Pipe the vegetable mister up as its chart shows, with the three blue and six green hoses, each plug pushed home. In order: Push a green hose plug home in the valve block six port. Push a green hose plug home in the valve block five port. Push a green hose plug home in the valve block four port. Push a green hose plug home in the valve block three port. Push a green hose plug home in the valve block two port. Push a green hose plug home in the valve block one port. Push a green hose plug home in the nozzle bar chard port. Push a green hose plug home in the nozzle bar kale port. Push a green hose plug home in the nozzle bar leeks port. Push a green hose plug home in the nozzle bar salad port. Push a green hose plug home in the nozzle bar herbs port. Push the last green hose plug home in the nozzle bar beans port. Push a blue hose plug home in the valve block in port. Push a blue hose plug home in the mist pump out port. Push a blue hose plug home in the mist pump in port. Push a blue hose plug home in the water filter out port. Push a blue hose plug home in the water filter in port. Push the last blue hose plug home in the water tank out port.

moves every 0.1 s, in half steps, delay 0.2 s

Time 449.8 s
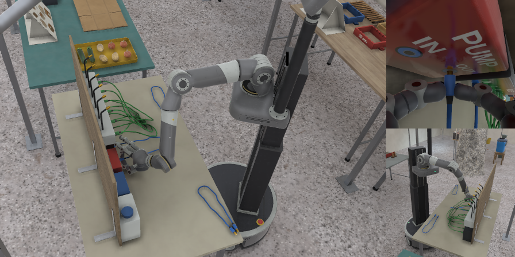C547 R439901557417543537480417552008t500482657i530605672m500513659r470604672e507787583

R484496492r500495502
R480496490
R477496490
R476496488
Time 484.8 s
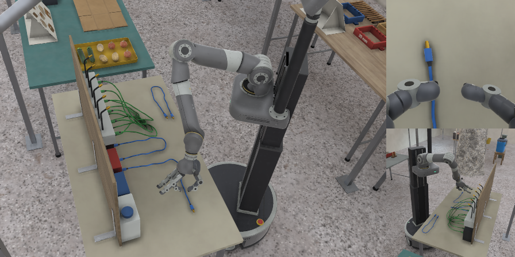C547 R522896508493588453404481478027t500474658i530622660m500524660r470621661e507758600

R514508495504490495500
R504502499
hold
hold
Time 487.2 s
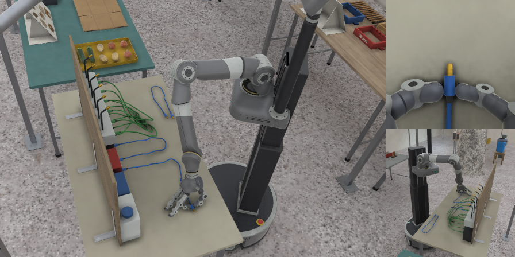C547 R531914498507590457408490462013t500479656i530621660m500515660r470620661e510768578

Rt500501500i500503497m500495497r500504496
Rt500508496i500500499m500484489r500501499
Rt500515491i500497503m500474481r500497502
Rt500517490i500494505m500473480r500494504
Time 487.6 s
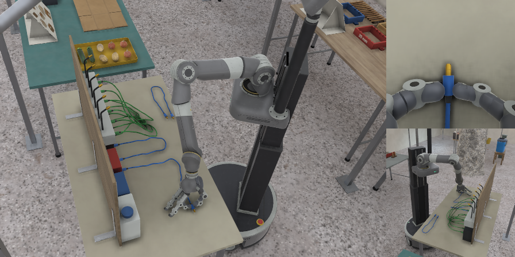C547 R531914498507590457408489462009t500480657i530621660m500512661r470620661e510768578

Rt500519490i500494505m500471480r500494505
Ri500493505r500494504
R501508502500498500500r500494504
Ri500496503m500471479
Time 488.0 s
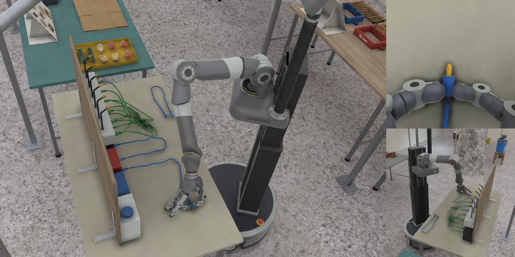C547 R530914498506590457408488462007t500481656i530615666m500511660r470615665e509769579

Ri500495503r500492505
hold
Ri500499501r500492505
Ri500497501r500492505
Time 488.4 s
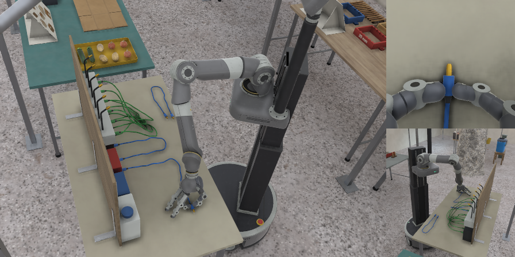C547 R530914498506590457408488462007t500481657i530608670m500512660r470613666e509769579

hold
R498502501
R500492500i500495502r500492505
R501476502496500495500i500494503r500492505
R500460503492502496500t500518488i500494503r500492505
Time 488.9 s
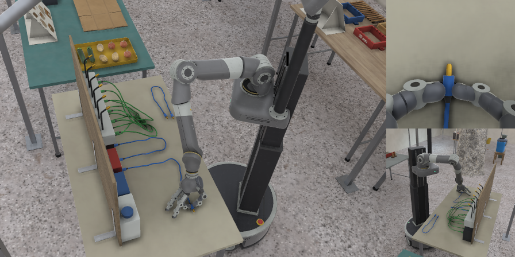C547 R530914498505590457409487462007t500481657i530603673m500511660r470611668e509769579

R490454507490508497500i500495502r500493504
R481458512490516497500t500515490i500495502m500475482r500494503
R482472509492516499500t500515491i500497501m500476483
R491488504t500513493m500478486r500497501
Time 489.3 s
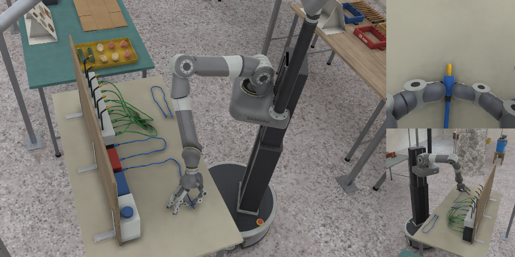C547 R529906498506588453407487465007t500481657i530596676m500512660r470602674e508765586

Rm500479486r500497501
R499500498t500509494i500497501m500484490r500495502
Rt500508495i500499501m500486491
Rr500498501
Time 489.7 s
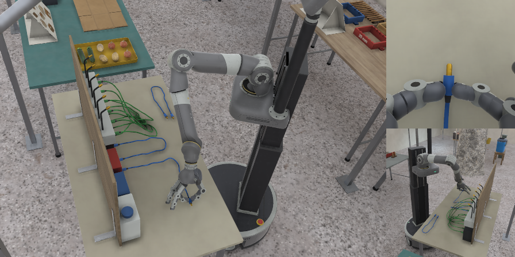C547 R527902499503586449405486472007t500481658i530593677m500511661r470596676e506766594

R489498506498510501500i500502499
R475492514496524505500
R463486521495532506500
R460486523495536506500t500510495m500484491r500501499
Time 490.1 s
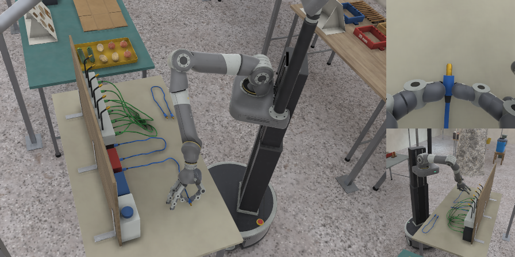C547 R526902500501586449404486475007t500481657i530592677m500511660r470593677e505767596

R460490520495538506500t500509495m500485491e493546560
R461494518496536508500t500511494m500483490e496550551
R460496520496536508500t500512492i500501500m500480487e497548532
R460500520497538510500t500514491m500477485e499540521
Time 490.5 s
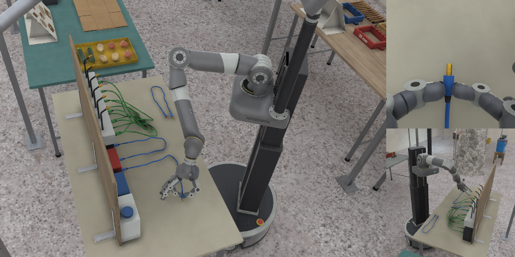C547 R515899505481584449402481505007t500481657i530594676m500511661r470594676e503778612

R459500519497536510500t500516490m500475483e501540514
R460500520499536508500t500518488m500472480e502538506
R460500520499538508500t500519488m500471479e502536499
R460502520500538510500t500520487m500469478e501534492
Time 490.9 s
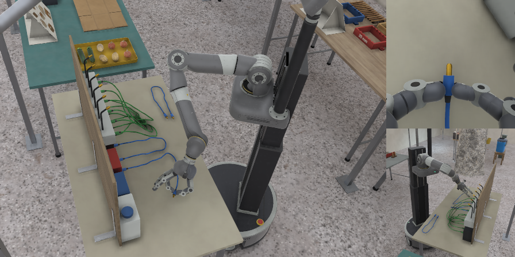C547 R507899509465581454407476529007t500481657i530595676m500511661r470594676e503784615

R460502520502536509500e502532486
R459500519502536509500
R462500519502536509500
R460498520504536509500
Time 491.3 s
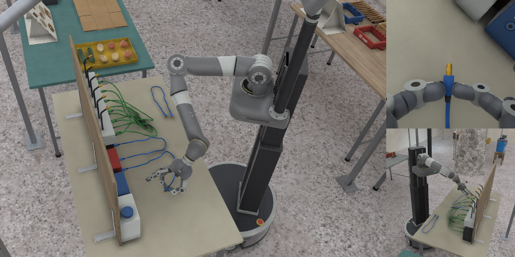C547 R498899514448579466421471553007t500481658i530595676m500511661r470594676e504791615

R460498520504538509500
R459496519504538509500e503522468
R459496519506536508500
R461498518508536507500
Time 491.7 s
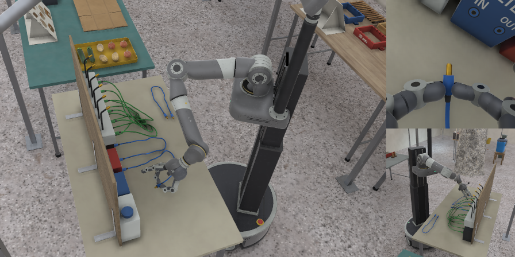C547 R488898519436575483440466572007t500481658i530595676m500511661r470594676e504795610

R460498513513530507500
R459502506520522507500e506510442
R460504500528516507500e509510433
R461506495533510507500e513510422
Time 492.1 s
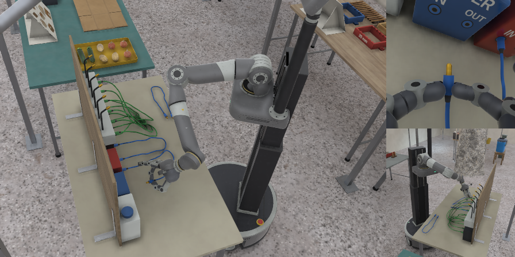C547 R479898523431572505462459583007t500481658i530595676m500511661r470594676e505798603

R460506490536506508500e519516420
R463506491538504506500
R461506492536506508500
R461508492535506506500
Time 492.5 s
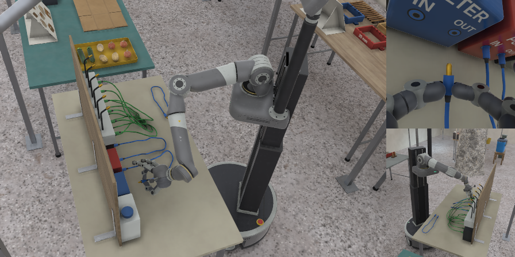C547 R470899523429565527472438574007t500481658i530595676m500511661r470594676e507801587

R468506492529504505500
R479504496519504505500
R489502499511502504500
Rt500519487i500499500m500471479
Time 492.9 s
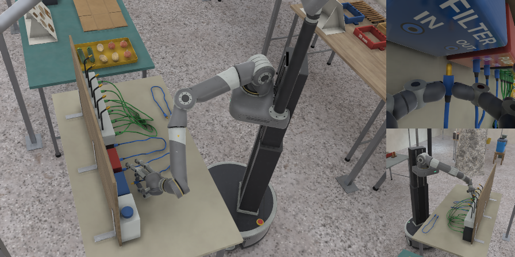C547 R462900522428552545478420556007t500481658i530595676m500511661r470594676e514807571

R500500500t500516490i500496501m500476484r500497502
Rt500513492i500494502m500481488r500494503
Rt500511494i500497501m500485491r500496502
R496500501i500501500r500499500
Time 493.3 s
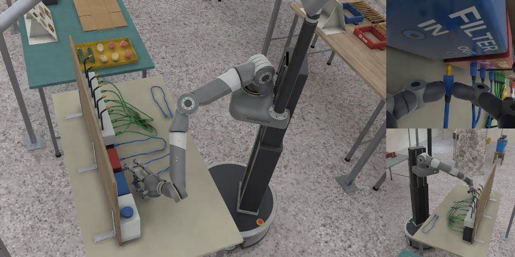C547 R460900522427548548480417552007t500481658i530593677m500511661r470594676e516808568

R486502505500498503500i500503499r500503499
R482502506
R486502501
R489500496i500502499r500502499
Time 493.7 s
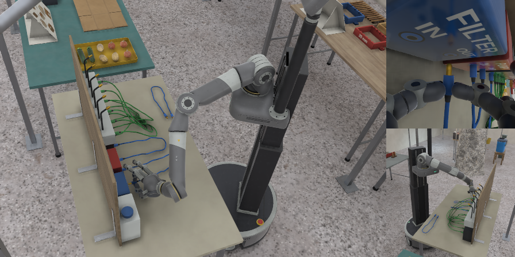C547 R459900522426548548480417552007t500481658i530592677m500511661r470591678e516808568

R492498496
R493498498
R493498498
R495498496e500506503
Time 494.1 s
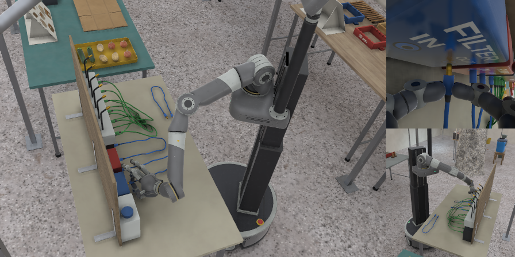C547 R456901522426547548481417552007t500481658i530594676m500511661r470594677e516809568

R496498495
R496496495t500512493m500483490
R498496494t500514492m500480488
R498494494t500515490m500477485
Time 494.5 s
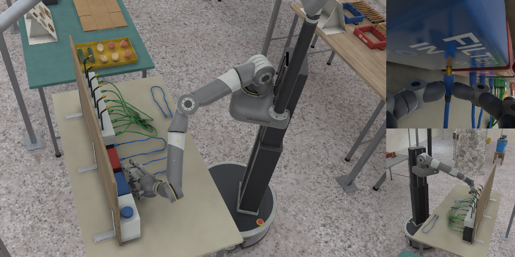C547 R455900521426548548480417552007t500481658i530594676m500511661r470594677e517810568

R498494494t500517489m500474483
R497494492t500519487m500472480
R494496495t500520486m500469477
R491498494
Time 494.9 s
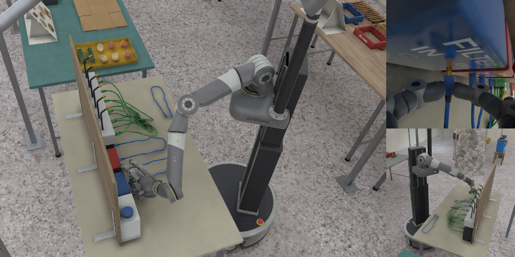C547 R455900521426548548480417552007t500481658i530594676m500511662r470594677e517810567

R488498494
hold
hold
hold
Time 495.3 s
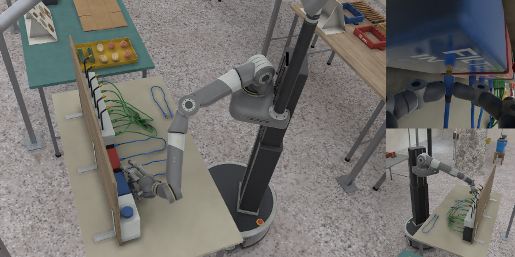C547 R454900520426548548480417552007t500482658i530594676m500512662r470594677e517810566

Rt500511494m500483490
R499498498t500499500m500499500
Rt500498500m500501500
R500498500500498500500t500497500m500503500
R500500503498492504500t500496500m500504500
R500504507496486508500t500494500i500509496m500509499r500509496
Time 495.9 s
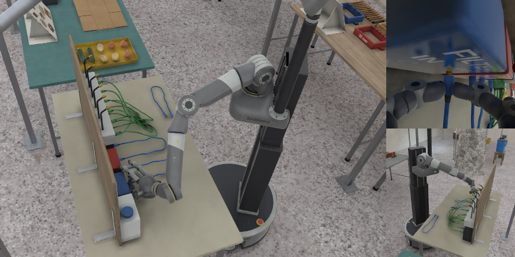C547 R454900520426548548480417552008t500481658i530594676m500512662r470594677e517810566

R500506510497484510500t500497500i500516491m500507499r500517491
R500506507497484510500t500501500i500517491m500504499r500522486
R501504504i500516490r500519487
Ri500513491r500513490
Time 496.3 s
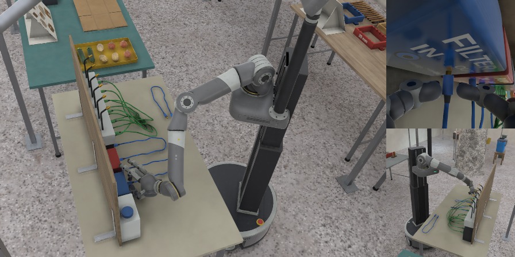C547 R453900521420545540480417552020t500476658i530602673m500519661r470603673e515808570

Ri500511491r500508494
Rt500505500i500508493m500495500r500503497
Rm500494500r500503497
Rt500499500
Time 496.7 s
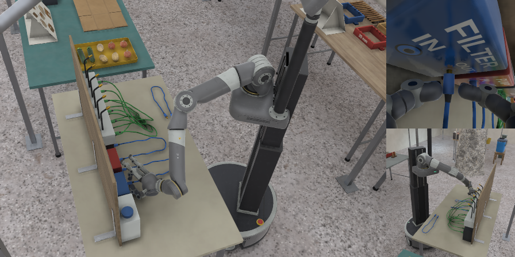C547 R453901521417543537480417552019t500478658i530620661m500520661r470622660e514808572

R498498501m500494499
Rt500503498i500499501m500494496r500499501
Rt500512494i500496504m500484490r500494505
Rt500519489i500493506m500476483r500493506
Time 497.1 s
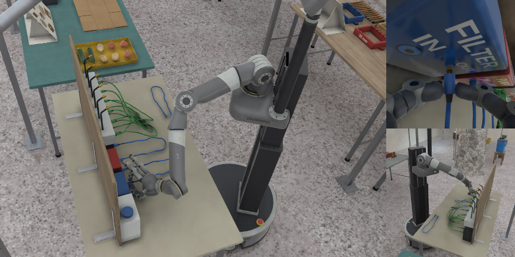C547 R453901521417543537480417552012t500478658i530624657m500514661r470624657e514808572

Rt500520488i500492506m500474481r500492506
Rt500519489i500492506m500472481r500492506
Ri500492506r500492506
Ri500492505r500492505
